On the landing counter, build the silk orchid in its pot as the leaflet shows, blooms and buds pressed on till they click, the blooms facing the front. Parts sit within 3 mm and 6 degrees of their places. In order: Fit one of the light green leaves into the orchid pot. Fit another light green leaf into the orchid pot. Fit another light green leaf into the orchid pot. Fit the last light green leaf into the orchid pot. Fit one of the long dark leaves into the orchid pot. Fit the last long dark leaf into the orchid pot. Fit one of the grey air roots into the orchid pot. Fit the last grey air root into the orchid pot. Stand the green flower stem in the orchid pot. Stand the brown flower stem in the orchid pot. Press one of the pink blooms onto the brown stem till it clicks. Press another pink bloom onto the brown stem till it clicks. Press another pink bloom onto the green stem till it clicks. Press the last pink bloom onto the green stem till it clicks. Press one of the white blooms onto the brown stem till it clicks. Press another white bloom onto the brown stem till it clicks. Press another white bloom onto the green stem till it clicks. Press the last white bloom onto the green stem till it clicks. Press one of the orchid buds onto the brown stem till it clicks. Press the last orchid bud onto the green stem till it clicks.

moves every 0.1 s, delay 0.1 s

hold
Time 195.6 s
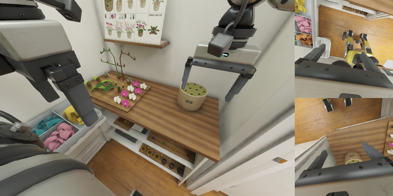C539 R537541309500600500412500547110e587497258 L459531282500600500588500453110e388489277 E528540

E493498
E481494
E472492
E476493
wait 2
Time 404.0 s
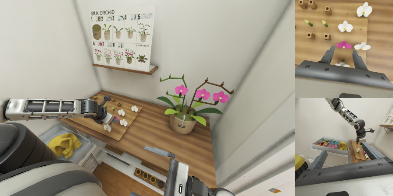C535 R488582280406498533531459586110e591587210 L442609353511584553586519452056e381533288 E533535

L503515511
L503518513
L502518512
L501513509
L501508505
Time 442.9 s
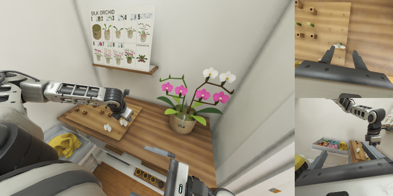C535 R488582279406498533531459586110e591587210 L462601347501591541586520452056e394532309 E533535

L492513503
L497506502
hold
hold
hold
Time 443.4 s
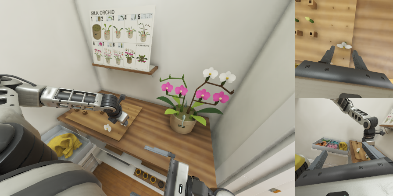C535 R488582279406498533531459586110e591587210 L458608348501592540586519452056e392533307 E533535

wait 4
L501508503
L501517507501500500500
L500521508
L500520508
L501514507
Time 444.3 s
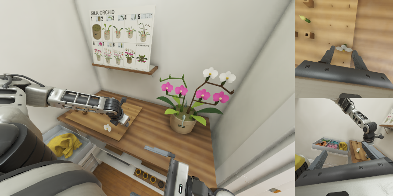C535 R488582279406498533531459586110e591587210 L458615351501591541586520452056e394533309 E533535

L501509504
hold
hold
hold
L500500500500500500460
L500500500500500500460
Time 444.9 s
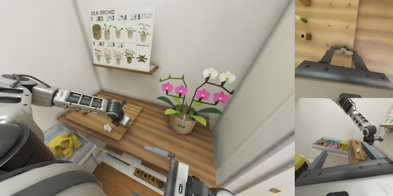C535 R488582280406498533531459586110e591587210 L458618353501591541586520452056e396534312 E533535

L500500500500501500460
L500500500500501500490
L500500500500500500490
L500500500500500500490
hold
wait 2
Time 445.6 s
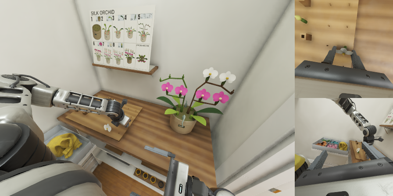C535 R488582279406498533531459586110e591587210 L458618353502591541585520452046e396534312 E533535

hold
L500491500
L501480499
L506469498
L513461498499500500500
L520455497
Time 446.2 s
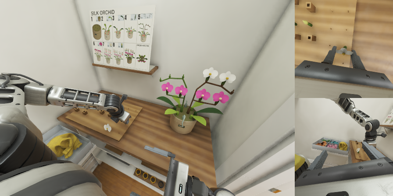C535 R488582280406498533531459586110e591587210 L460608352502591541585520452046e394533310 E533535

Re500500500 L526453495499500500500e512488513
L529454495498500500500
L531454497
L532455498498499501500
L532455500
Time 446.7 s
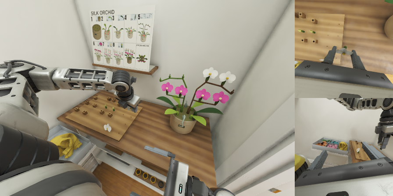C535 R488582280406498533531459586110e591587210 L475583350502592538585518451046e401527316 E533535

L532456502499500500500
L533456503498501500500
L534457504498500500500e534474513
L535457505e535473510
L535458506499500500500e537476508
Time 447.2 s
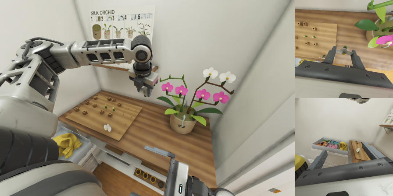C535 R488582280406498533531459586110e591587210 L495556352501594535586517451046e423512327 E533535

L536460507e539478506
L539462508499500499500e542478503
L542465508499500500500
L545471508499500500500
L547477508499500500500
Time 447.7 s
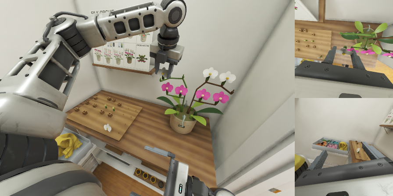C535 R488582280406498533531459586110e591587210 L517536356501595532586516451046e447501328 E533535

L546485507
L540493506
L528500504
L516504503500500499500
L507503502
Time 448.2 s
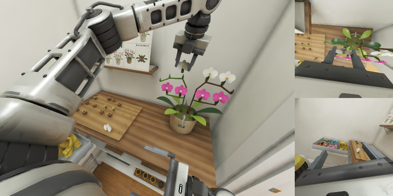C535 R488582280406498533531459586110e591587210 L534532358501595532585516451046e465499326 E533535

L502501501
hold
hold
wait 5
L500502499501500500500
L500503498
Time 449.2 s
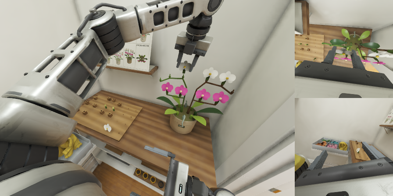C535 R488582279406498533531459586110e591587210 L536533359501595532586515451046e467499326 E533535

hold
L500501500
L500501500
L500502500
L500504500
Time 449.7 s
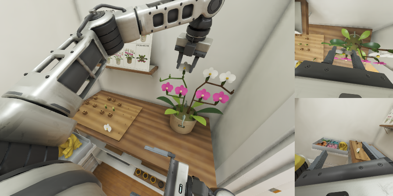C535 R488582280406498533531459586110e591587210 L536534358501595532586516451046e467500326 E533535

L500505500
hold
L500501500
hold
hold
L500503500e499498499
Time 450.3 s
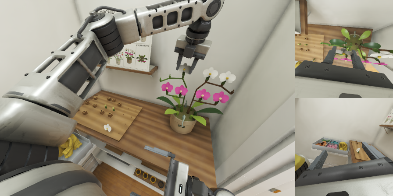C535 R488582279406498533531459586110e591587210 L536535358501595532586516451046e466500326 E533535

L501506500
L500507500
L499508500
L499511501
L500513501
